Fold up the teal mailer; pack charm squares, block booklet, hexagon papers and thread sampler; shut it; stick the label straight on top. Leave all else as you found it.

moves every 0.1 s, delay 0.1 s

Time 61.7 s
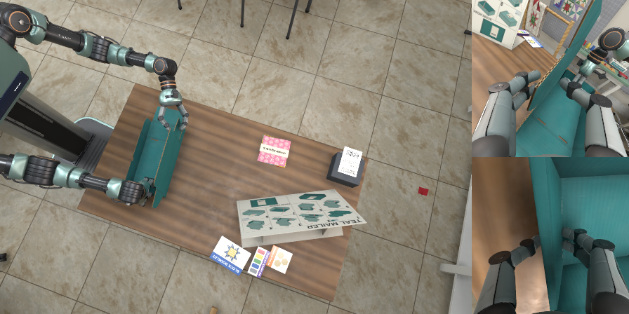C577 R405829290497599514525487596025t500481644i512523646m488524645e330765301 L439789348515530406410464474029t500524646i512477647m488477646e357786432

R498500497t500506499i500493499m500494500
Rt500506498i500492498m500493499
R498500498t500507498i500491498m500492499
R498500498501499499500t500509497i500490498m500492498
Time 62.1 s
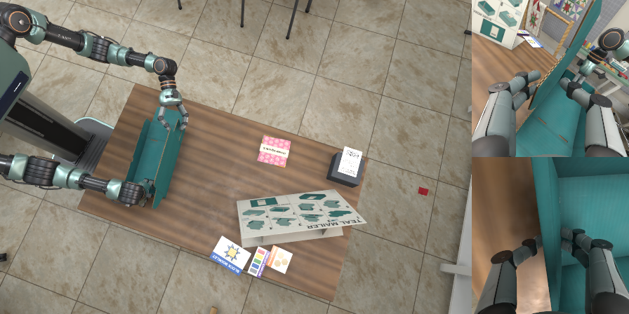C577 R405829290497599514525487596022t500482644i512522646m488523646e330765300 L439789348515530406410464474029t500524646i512477647m488477646e357786432

R498500497503499499500t500510497i500490498m500491498
R497499497505500499500t500511496i500489497
R497499497507500498500t500511496i500488497m500490497
R498499498507500498500t500512495i500487496m500489496
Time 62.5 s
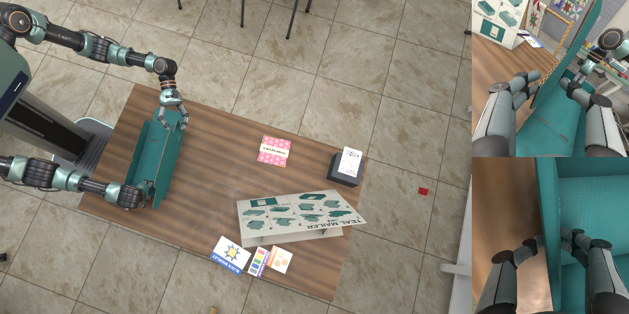C577 R405829289499598520525481595021t500483644i512521646m488522646e329766298 L439789348515530406410464474029t500524646i512477647m488477646e357786432

R498498498507500498500
R498498498507500498500t500513495i500485495m500487496
R498498498507500498500
R498498499506500499500t500514495i500485495m500487496
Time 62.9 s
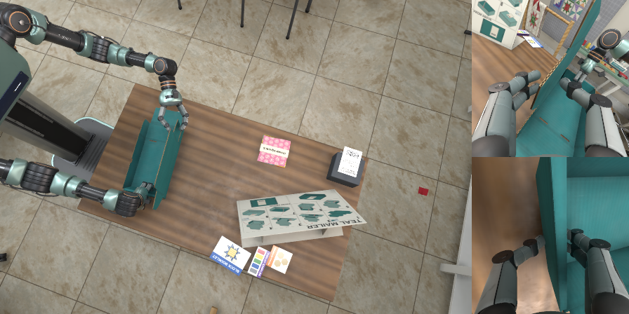C577 R405828288501595530524471593017t500486643i512519646m488520645e328766294 L439789348515530406410464474029t500524646i512477647m488477646e357786432

R498498499504500499500t500514495i500485495m500487496
Rt500514494i500484494m500487495
Rt500515494i500484494m500486495
hold
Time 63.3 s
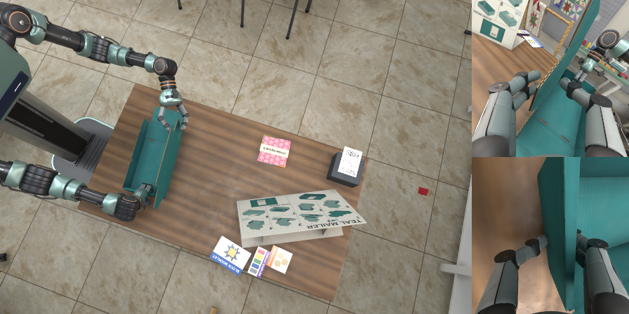C577 R405828288502594533524468592010t500488642i512516645m488517645e328765293 L439789348515530406410464474029t500524646i512477647m488477646e357786432

Rt500516493i500484494m500486495
Rt500516492i500484493m500486495
Rt500516492i500484494m500487495
Rt500517492m500486495
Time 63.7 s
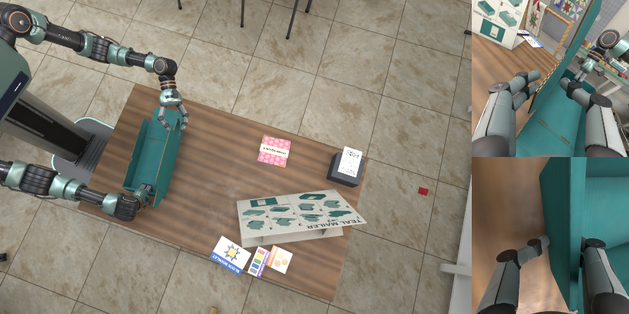C577 R405828288502594533524468592004t500491642i512512645m488513644e328765293 L439789348515530406410464474029t500524646i512477647m488477646e357786432

R497498501t500518491i500483493
Rm500485494
R497498500t500520489i500481491m500483493
hold
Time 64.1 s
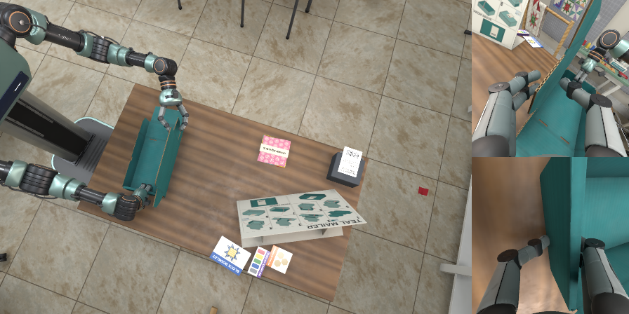C577 R404828288501594533524468592004t500492642i512512645m488513645e327766293 L439789348515530406410464474029t500524646i512477647m488477646e357786432

Rt500521488i500480490m500482492
R499500500499500500500
R499502501495500501500t500522487i500478489m500481491
R499504501492500502500
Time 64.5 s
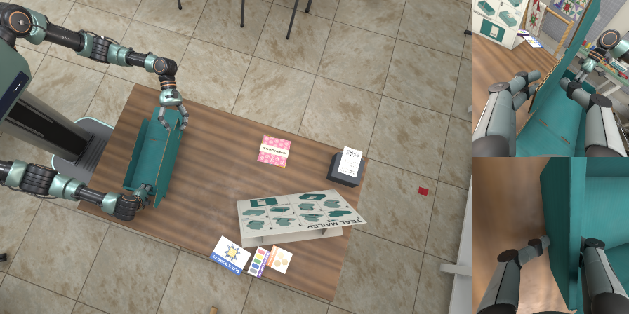C577 R404829288501595530524471593003t500492642i512512645m488513645e328766294 L439789348515530406410464474029t500524646i512477647m488477646e357786432

R499505501491500502500t500524486i500477489m500480491
R498507501490500502500
R498510501490500502500
R498513501491500503500
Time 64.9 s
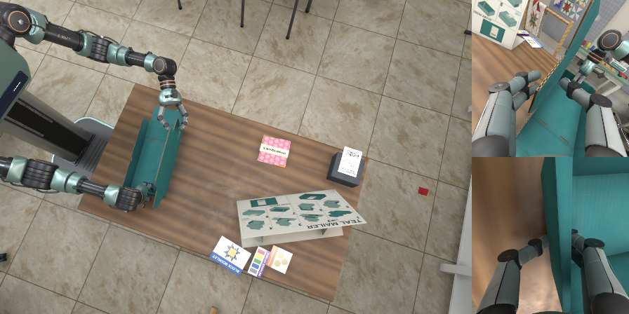C577 R404829288499599516525484596002t500492642i512511645m488512644e329766299 L439789348515530406410464474029t500524646i512477647m488477646e357786432

R498515501491500503500t500524485i500479490
R498517501492500503500
hold
hold
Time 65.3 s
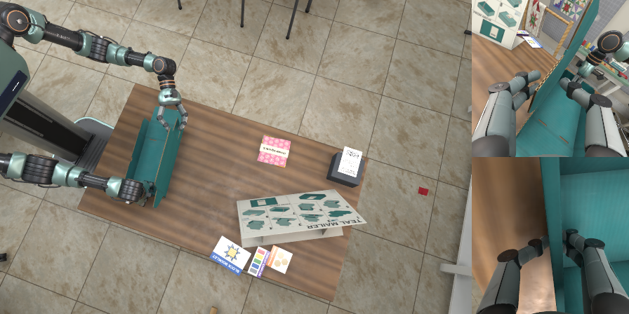C577 R405830288496600506525495597002t500492642i512511644m488512644e330764301 L438788348515530406410464474029t500524646i512477647m488477646e357786431

hold
R497507500 L507500507
R496499500t500518490i500484493m500485494 L512499518501500499500
R497498500t500507497i500494498m500494498 L510498533502501498500
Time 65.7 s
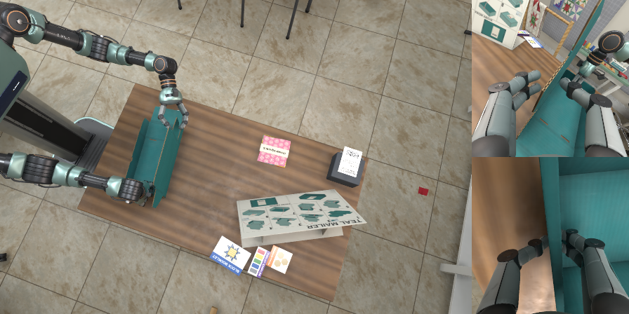C577 R405830288495600507525494597003t500492642i512512645m488513644e330765302 L441789352515531406410465474029t500524646i512477647m488477646e359784434

R497498500t500499500i500501500m500501500 L503495546502501496500t500501500
Rt500498500i500502500m500502500 L496491556502501496500
R496496501t500497500i500503500m500503500 L492488560502501497500t500502500i500498500m500498500
R498483500502500499500t500497500i500503500m500503500 L487485561502502498500
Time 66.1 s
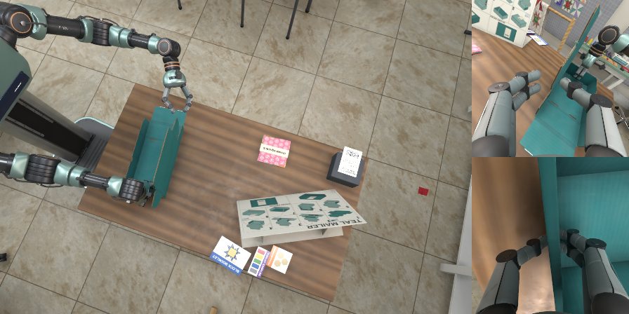C577 R404829289495600507525495597008t500489643i512514645m488515645e329766303 L442786374515533407408470474031t500525646i512477647m488477646e358776455

R499470499505500498500 L481485555501502501500t500504500i500496500m500496500
R498467498m500501500 L472487542501502506500t500503500
R498469498502500500500t500495501i500503501m500502501 L464490530502501511500
R499471501503505500500t500493502i500503501m500503501 L457498516502501516500t500503500i500497500m500497500
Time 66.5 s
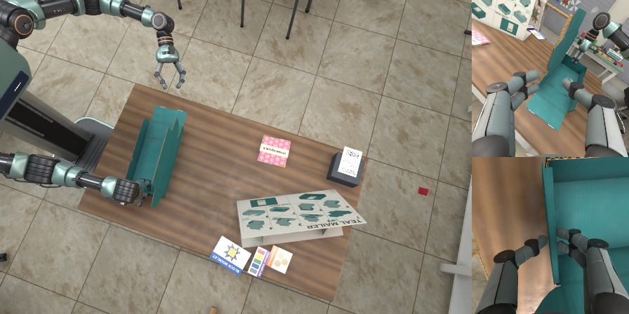C577 R404817288497599511525490596013t500486643i512517645m488517645e329766302 L431781393511537408410463475037t500528646i512473647m488474647e351756478

R500471503508514499500t500493502i500504501 L450511502503500521500
R498477507514522500500t500495502m500503501 L447522491503499523500t500503500i500496500m500496500
R494486512519529503500t500497501 L445529485503499523500
R490496517522533507500 L447531483503499521500t500503500i500497500m500496500
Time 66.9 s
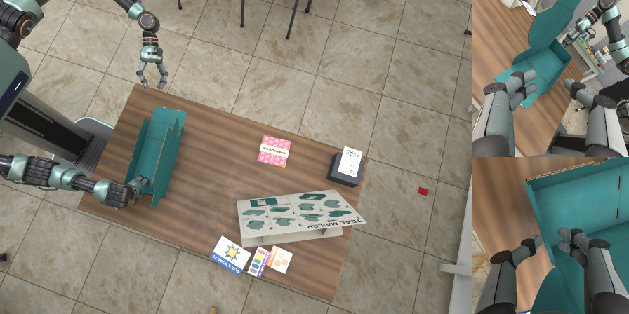C577 R404807292502596529552474581023t500479645i512520646m488520646e328767299 L410790391499542409426438472044t500531646i512470647m488470647e349738487

R487500519523534509500 L449532482502499519500i500498500
R486500520524532511500t500499500 L453532480502499515500t500503500i500498500
R484501519523529513500 L461532476502498511500
R483501519523528514500 L469532470503497508500m500499500
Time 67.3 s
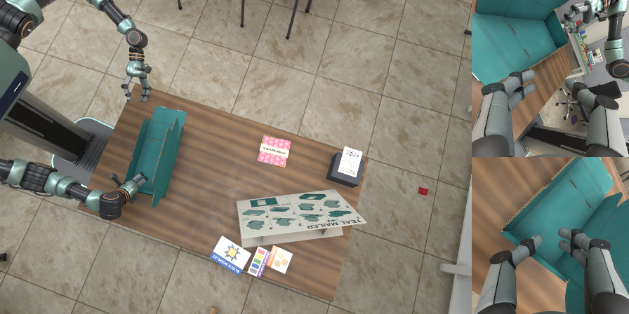C577 R399807301509582557586465538025t500478645i512520646m488521646e321775296 L390805382491543410443424469049t500534646i512468647m488468647e337757484

R480502523525527516500 L481529465504496505500i500499500
R477503527526525518500 L491526464504496503500
R477506533525520519500 L498520467504496502500
R480506534522514517500 L501513475504497502500
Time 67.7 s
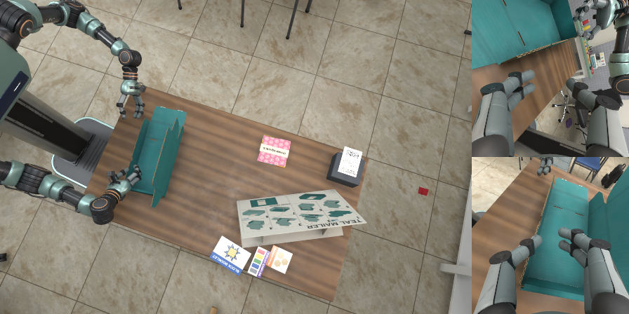C577 R390808313515560579598483494025t500478645i512520646m488521646e309785298 L385816368494547412450422462050t500534646i512467647m488467647e324783465

R487505525514508511500 L501505487
R493503515507503505500
R498501507
R499500502501500500500
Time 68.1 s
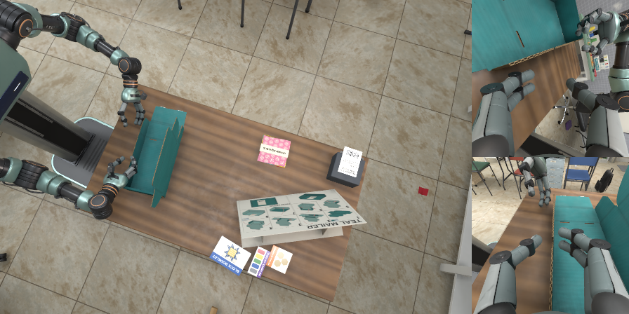C577 R387810321515550585599494486025t500478645i512520646m488521646e305788302 L386818364494549413451422460050t500534646i512467647m488467647e323786460

hold
hold
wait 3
R500500499
hold
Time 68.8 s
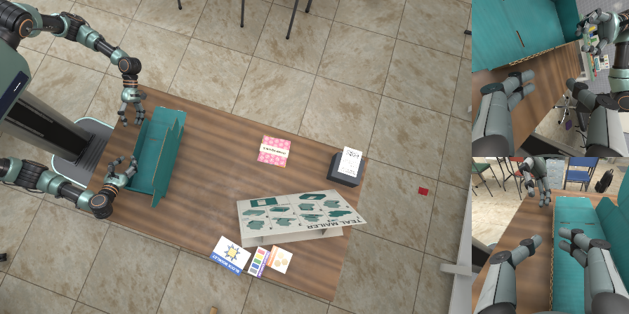C577 R387810321516550585599494485025t500478645i512520646m488521646e305788302 L386818365494549413451423460050t500534646i512467647m488467647e323786460

hold
hold
R500509501499500502500
R502520501499500503500t500504500i500497500m500496500
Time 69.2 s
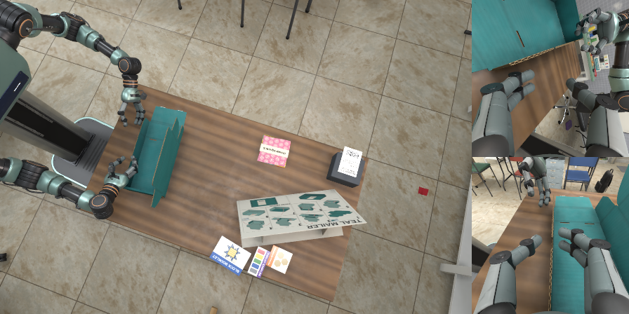C577 R388810321515550585599494485025t500478645i512520646m488521646e305788302 L386818365494549413451423460050t500534646i512467647m488467647e323786460

R502523501i500496500
R501520499500500501500t500504500m500495500
R500513499t500504500i500496500m500495500
Rt500504500i500496500m500495500
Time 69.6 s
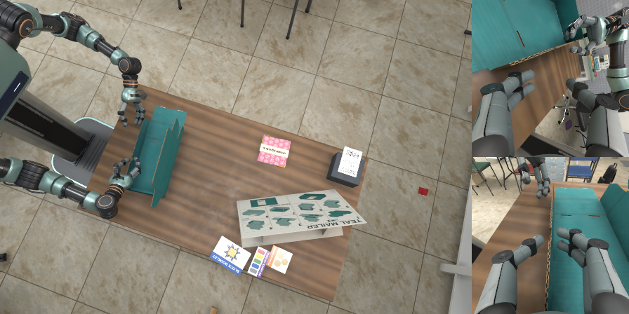C577 R389820321514551585599498486017t500482645i512517646m488517646e307787301 L386818365494549413451423460050t500534646i512467647m488467647e323786460

Rt500504500m500495500
Rt500504500i500496500m500495500 L501499500500499500500
Rt500504500i500496500m500495500 L511498499500496501500
Rt500504500i500496500m500495500 L523497497501493502500
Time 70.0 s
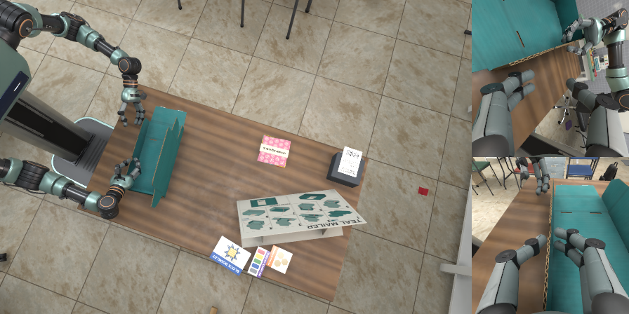C577 R389820321514551585599497486008t500487645i512513646m488511647e307787301 L387817365495549413452422459050t500534646i512467647m488467647e324787460

Rt500504500i500496500m500495500 L531497493501495501500
Rt500504500i500496500m500498500 L533497489500498499500
Rt500504500i500496500m500500499 L530497481
Rt500506498i500496499m500495498 L523497473500500498500
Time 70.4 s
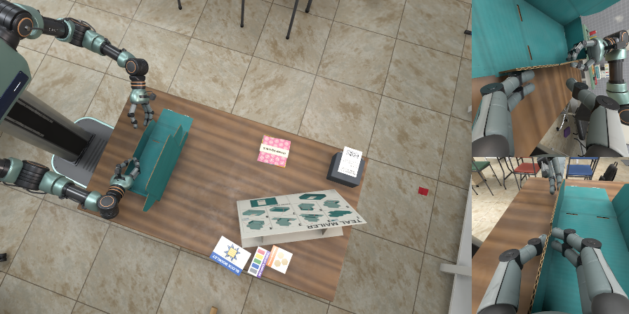C577 R389820321514551585599497485001t500490646i512510647m488508647e307787301 L400817361500549413455422456050t500534646i512467647m488467647e332791449

R498500500t500517490i500486493m500485493 L515499466
Rt500528481i500477487m500477488 L506502463
R498505500500500500500t500531479i500473485m500477487 L496505463499500499500
R498509501t500530480m500478488 L487508464
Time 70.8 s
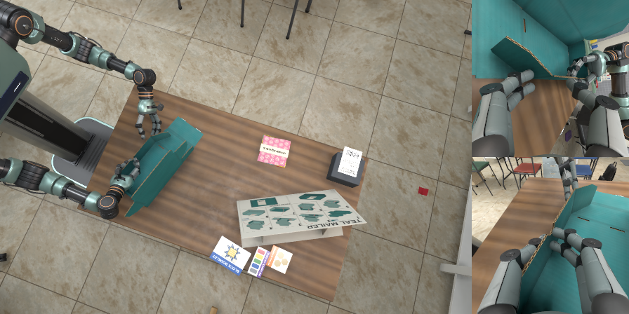C577 R389820321515551585599497485000t500491645i512510646m488505645e306787300 L406817347501549413454423456051t500534646i512466646m488467647e334796432

R497511504i500475487m500478488 L477507469498501499500
R499511508 L472507471496502501500i500503500m500508502
L480507478495502502500i500505500m500517502
L495502492496503501500i500510500m500514502
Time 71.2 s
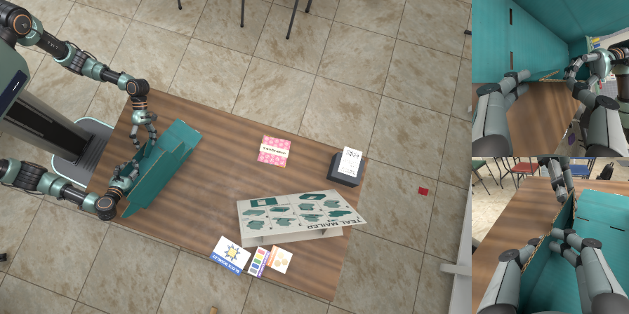C577 R388821319516552584599496483000t500489645i512507645m488504644e306787300 L399819338502550413451425456060t500534646i512457647m488458646e327798424

L508500506498505497500i500515500m500515501
L518498517498507493500i500516499m500515500
L519493529499507491500t500495499i500505499m500507499
L514489537500506490500t500493499m500500499
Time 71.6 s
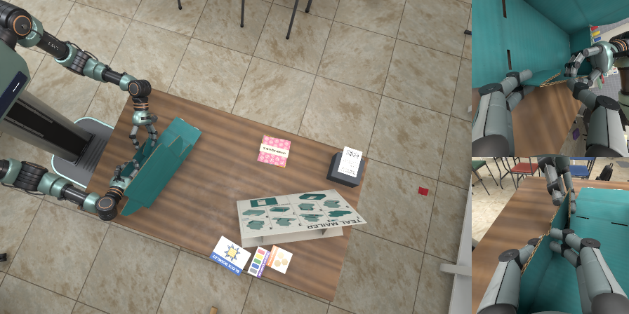C577 R390821320517551584598495483000t500490645i512507645m488505644e306787300 L402820343498550413443428460047t500535646i512469647m488473647e334796430

L509487537500504493500t500501500i500498500m500493500
L511487533499502496500t500503500i500499500
L524487527499499497500
L539489523500497497500
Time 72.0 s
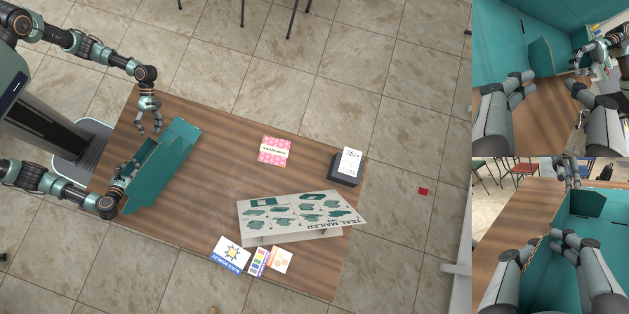C577 R389821320517551584598495483000t500490645i512507645m488505644e306787300 L408814357499550413435434463049t500533645i512467646m488468647e340791444

L548495517501498495500
L549500510502499494500
L541502503503500494500
L533502500503500495500
